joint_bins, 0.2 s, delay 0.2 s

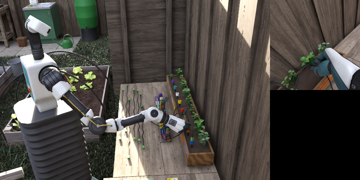R joints 24 33 67 -7 -37 111, 618 -577 159, 84 9 -53, 10 -99 0, 0, tips 14 39 124, 17 52 126, 7 45 63, -10 43 56, -22 42 51. Torso joints 420. Base. Camera -248 -1540 1066, 43 77 -47, 86 -51 -6

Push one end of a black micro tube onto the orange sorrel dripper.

109 139 151 135 120 137 33 128 124 128 127 133 128 128 129 128 128 129 127 128 127 129 128 128 128 128
